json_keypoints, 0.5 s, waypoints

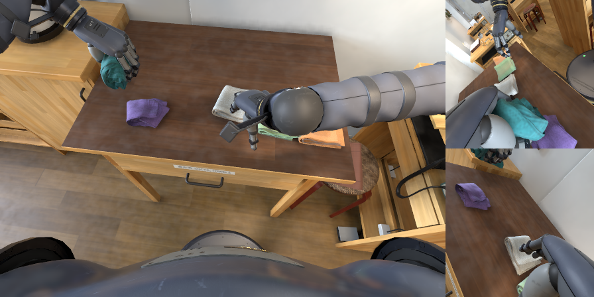R 418 -52 946, 6 3 -100, 92 38 6, 96, tips 15 -12 123, 21 102 125, 4 106 125, -13 105 122, -27 104 103. L 553 263 983, 0 1 -100, 21 98 1, 22, tips 15 -26 125, 21 -63 125, 4 -63 125, -13 -58 122, -28 -59 109. Base. Head 0 62. Camera 115 0 1397, 47 0 -88, 0 -100 0
{"right": {"points": [411.2, -55.1, 1065.9, 364.3, -74.0, 942.5, 471.2, -29.4, 949.7], "thumb": [14.7, -11.6, 123.1], "index": [21.1, 101.8, 125.5], "middle": [4.0, 106.2, 125.2], "ring": [-12.5, 105.3, 121.7], "little": [-27.4, 103.6, 102.6]}, "left": {"points": [552.6, 262.4, 1103.0, 557.0, 283.6, 983.1, 548.4, 242.5, 982.9], "thumb": [15.3, -26.3, 124.6], "index": [21.3, -63.4, 125.1], "middle": [4.1, -63.2, 125.4], "ring": [-12.7, -58.3, 121.5], "little": [-27.9, -59.3, 109.1]}, "base": [0.0, 0.0, 0.000], "head": [0.000, 1.082]}

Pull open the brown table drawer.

{"right": {"points": [376.4, 1.9, 1030.6, 321.7, -9.4, 909.5, 434.9, 15.7, 911.6], "thumb": [14.7, -12.1, 122.9], "index": [21.3, 105.9, 123.8], "middle": [4.0, 106.1, 124.9], "ring": [-12.5, 106.5, 121.4], "little": [-27.6, 104.8, 101.9]}, "left": {"points": [552.6, 262.8, 1102.8, 556.9, 282.6, 982.9, 548.4, 243.9, 982.8], "thumb": [14.6, -28.1, 123.8], "index": [21.3, -62.7, 124.9], "middle": [4.1, -62.9, 125.3], "ring": [-12.6, -57.4, 121.2], "little": [-27.7, -60.0, 109.1]}, "base": [-0.4, 0.0, 0.000]}
